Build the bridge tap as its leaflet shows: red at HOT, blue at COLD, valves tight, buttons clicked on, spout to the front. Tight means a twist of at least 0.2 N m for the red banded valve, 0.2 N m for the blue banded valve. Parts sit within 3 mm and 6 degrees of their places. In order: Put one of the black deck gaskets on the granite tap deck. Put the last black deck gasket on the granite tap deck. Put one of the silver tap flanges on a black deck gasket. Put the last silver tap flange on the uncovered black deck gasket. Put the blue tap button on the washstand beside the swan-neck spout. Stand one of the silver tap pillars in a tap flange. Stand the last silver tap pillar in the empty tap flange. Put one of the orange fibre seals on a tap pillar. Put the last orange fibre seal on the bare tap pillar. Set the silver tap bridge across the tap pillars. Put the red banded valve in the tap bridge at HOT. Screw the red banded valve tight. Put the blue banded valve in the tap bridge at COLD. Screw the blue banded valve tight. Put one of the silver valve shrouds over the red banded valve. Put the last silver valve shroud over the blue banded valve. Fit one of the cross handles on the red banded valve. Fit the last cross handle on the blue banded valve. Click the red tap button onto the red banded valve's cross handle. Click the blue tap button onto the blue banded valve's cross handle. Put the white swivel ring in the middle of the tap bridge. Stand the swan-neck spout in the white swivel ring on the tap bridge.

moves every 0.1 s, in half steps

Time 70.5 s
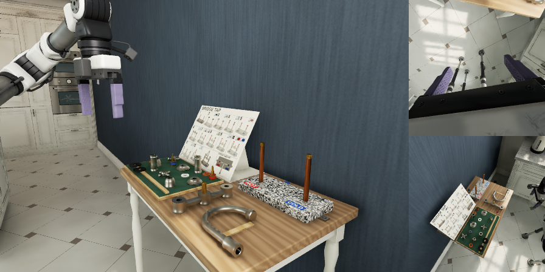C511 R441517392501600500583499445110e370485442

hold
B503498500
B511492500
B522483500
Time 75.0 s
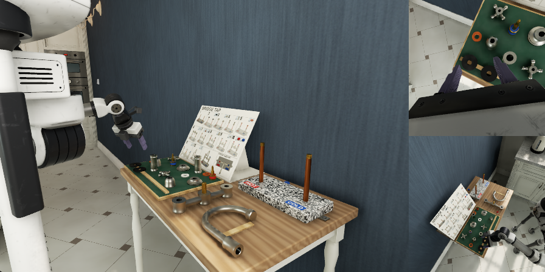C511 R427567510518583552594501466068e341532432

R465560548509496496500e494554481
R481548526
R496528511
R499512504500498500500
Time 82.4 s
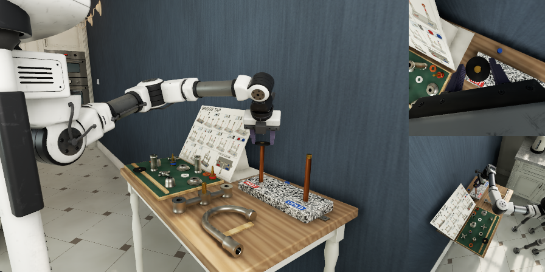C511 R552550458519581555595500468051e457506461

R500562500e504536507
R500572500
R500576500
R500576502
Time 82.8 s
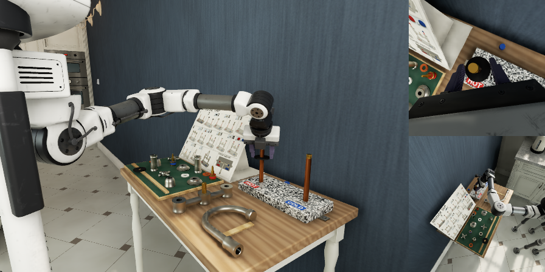C511 R552564458519581555595500468052e458513462

R500576500500500500508
R500576500
R500570500
R500568500
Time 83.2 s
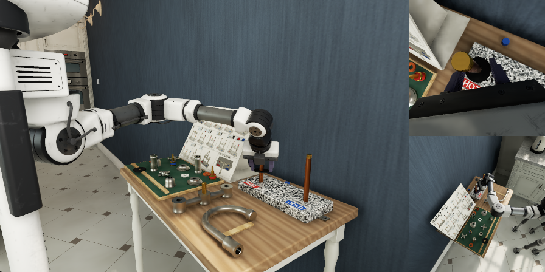C511 R552576458520580556595499468052e459519463

R501554504496500503514e502532502
R499518504
hold
hold
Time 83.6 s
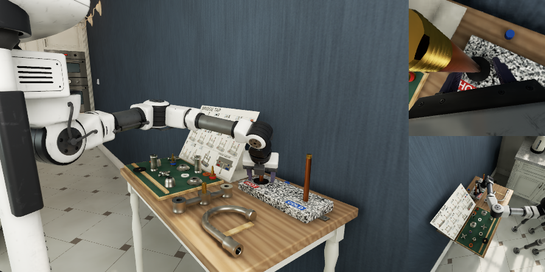C511 R552583458519581556595500468066e459523463

R500502502
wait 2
R496488493
R492468481
R479440466
R461424459500500500503
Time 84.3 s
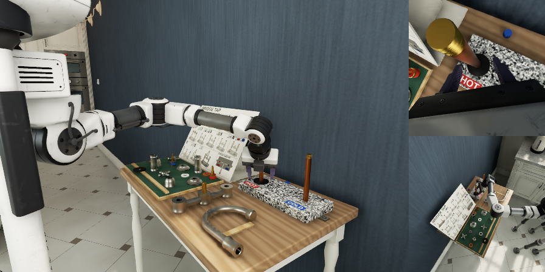C511 R550577455519581555595500468066e458519463

R434432477500502500500
R411452504e422472528
R396474531500502502500e397486535
R392490542500502502503e384494534
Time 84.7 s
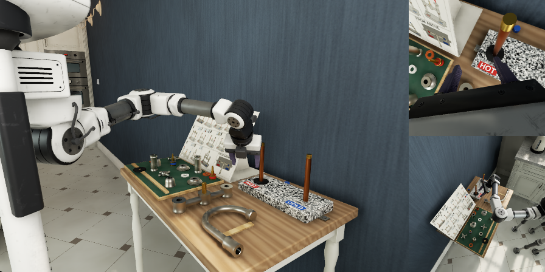C511 R534567454520581555594500466069e444513468

R392496549500504502500e377494527
R392498549e369496520
R392498551498502500500
R392500549498502500500
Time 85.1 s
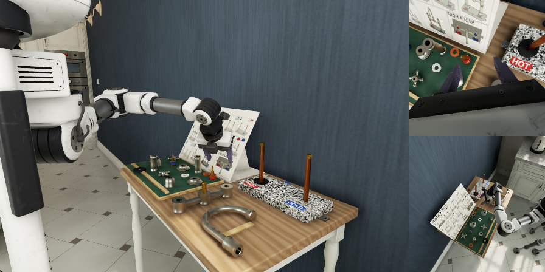C511 R512566464521581554593500464069e419512472

R392498549500502502500
R393498548500504502500e365502479
R393496548e363508469
R393498548498502500500e365512458
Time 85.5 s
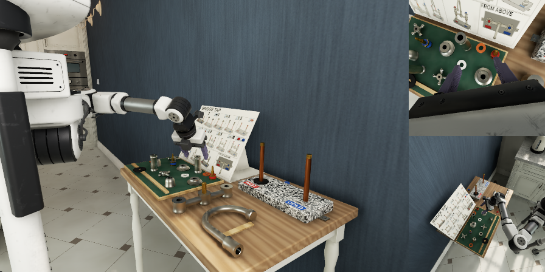C511 R491566474522581554592500462069e391513468

R393498548500502500500e369510447
R393498548500504500500e375512436
R392498549e379512427
R392498549500504500500e389512418
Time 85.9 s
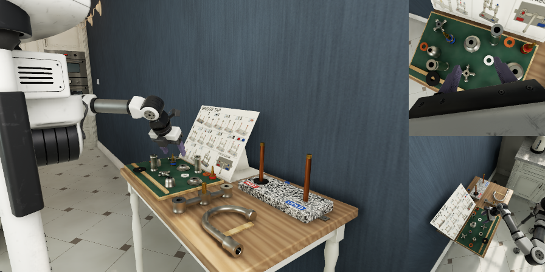C511 R469565484524581553592500460069e365515456

R393498548e401516416
R393498548500504500500e415514413
R395500546e423514414
R397508545498502502500e433522420
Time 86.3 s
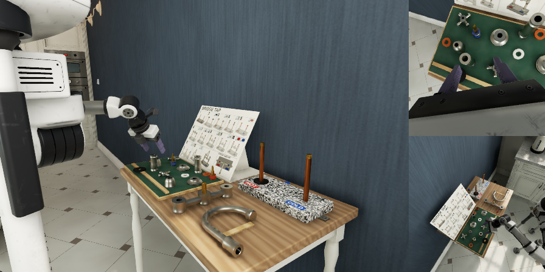C511 R448565494525581553590500457069e346518439

R410530539498502500500e452532434
R425552534500502500500
R455558519
R479550508
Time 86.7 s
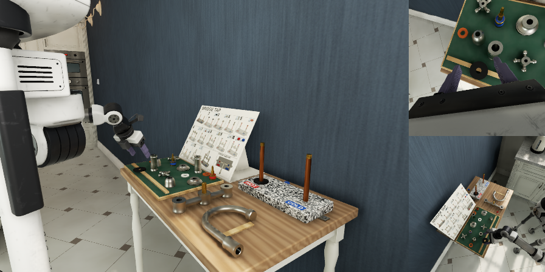C511 R433573501526581552590500456069e338525428

R496528503
hold
R500500500
hold
hold
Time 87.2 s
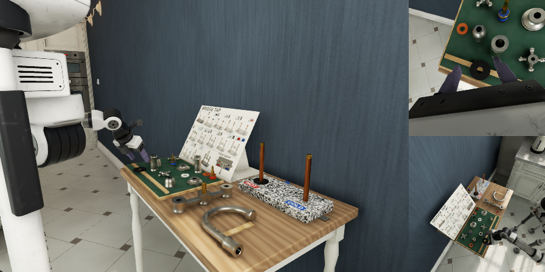C511 R433576501525581552590500456069e338527427

R502510500
R502522498
R500536498
R500544498
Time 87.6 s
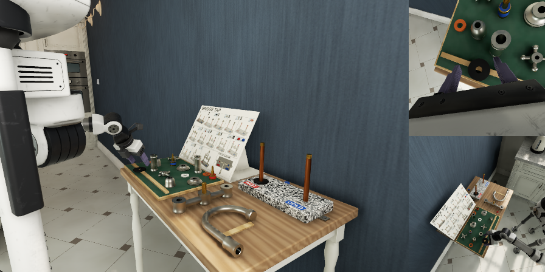C511 R433582501526581552590500456069e338529427

R500538498
R500526498
R500512500
hold
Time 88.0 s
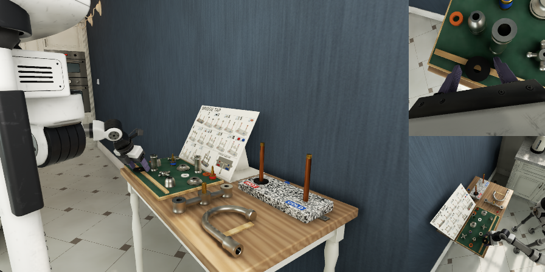C511 R433586501525581552590500456069e338532427

hold
R500500500502502500497
hold
R498500500500500500500
hold
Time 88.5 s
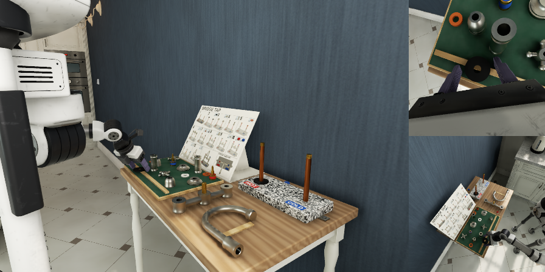C511 R433586501526581553590500456066e338532427

R500500500500500500497
R500500500500500500500
R500500500500500500497
hold
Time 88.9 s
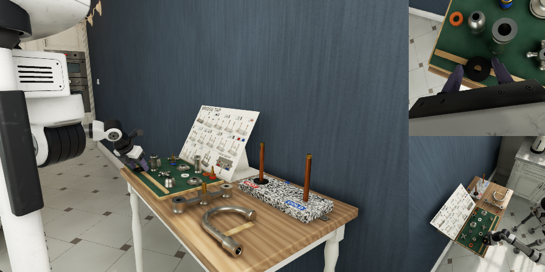C511 R433586501526581553590500456060e338532427

R500500500500500500497
hold
R500500500500500500497
hold
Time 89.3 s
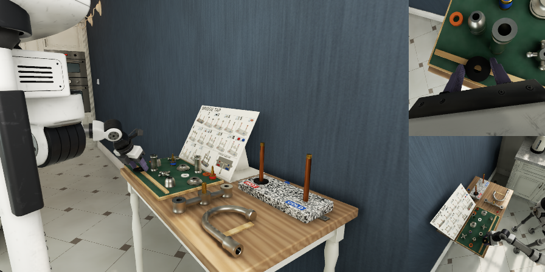C511 R433586501526581553590500456054e338532427

R500500500500500500497
hold
hold
hold
R500480500
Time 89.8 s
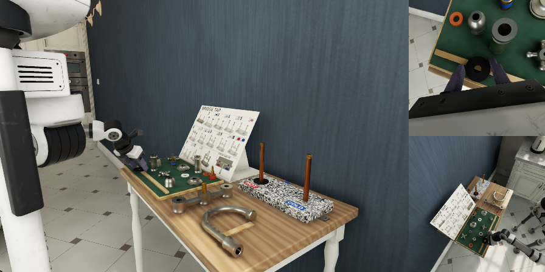C511 R433586501526581553590500456053e338532427

R502456500500500500497e503480504
R511422494
R528404486
R555410470
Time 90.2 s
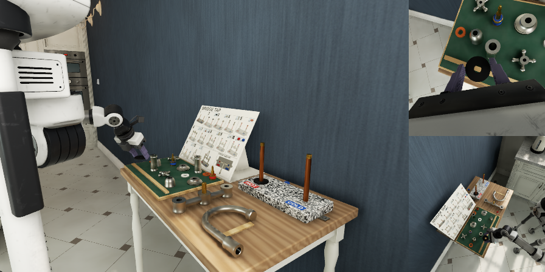C511 R436570499526581553590500456052e338525428

R579432457
R598458449e554468573
R603472446
R609480443
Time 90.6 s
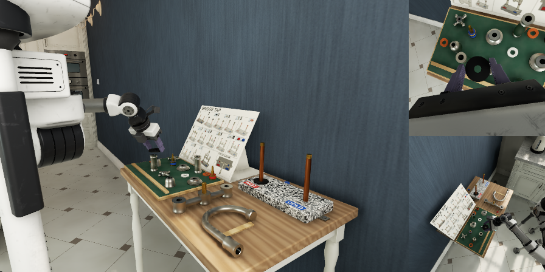C511 R455562488526581552590500456052e348517441

R609478443
R609480443
R607480444e613470575
R607480444e624474569
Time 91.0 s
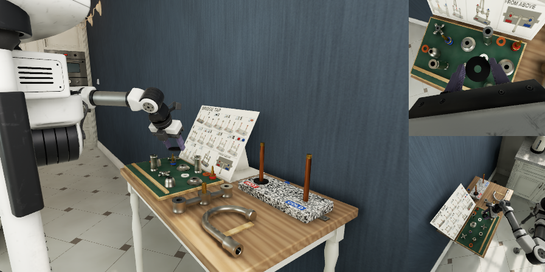C511 R477558476526581552590500456052e369509458

R606478442
R606478442
R607480444
R607480444
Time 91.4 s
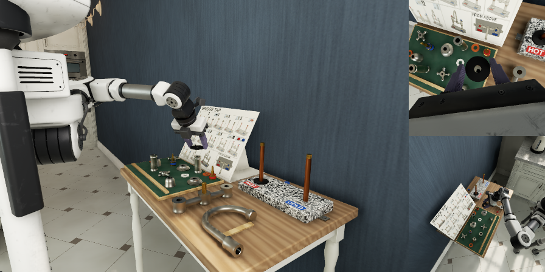C511 R498554464525581552590500456052e396503467

R609480443e636480515
R608478441e639482502
R606480442e633484493
R606478442e629482482
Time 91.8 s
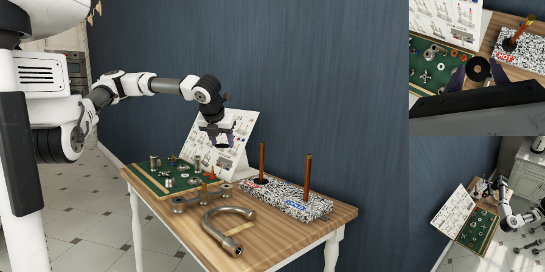C511 R520550452525582552590500456052e424498468

R606480442e623486475
R606478442e620488465
R606480442e614494460
R606480442e611496453
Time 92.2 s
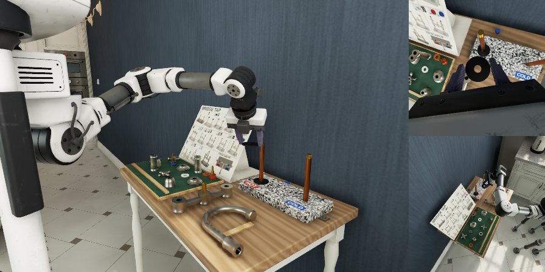C511 R541545440525582552590500456052e448496462

R607480444e607498445
R607480444e602498438
R605480442e599502433
R605480444e592504428
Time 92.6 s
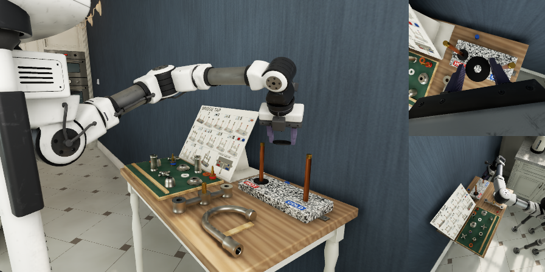C511 R562541428525582552590501456052e469496449

R599486447e585508426
R578498460e565512440
R552508473
R526510489
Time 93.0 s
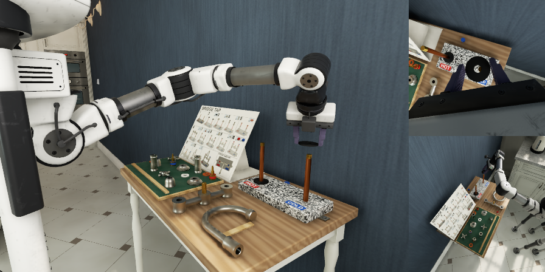C511 R577541421525581552590500456052e483498436

hold
hold
hold
hold
